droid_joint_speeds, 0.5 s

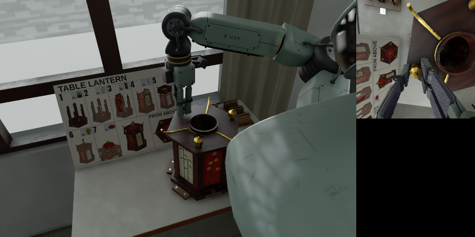R joints 46 117 -69 106 -58 101 148, 629 108 236, 0 0 -100, -98 -18 0, 22. Torso joints 603. Base. Camera 62 263 653, 76 -19 -62, -28 -96 -4

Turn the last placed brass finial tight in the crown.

[-0.10, -0.23, 0.14, 0.01, -0.16, 0.20, -1.93, 0.69, 0.003, 0.000, 0.000, 0.000]
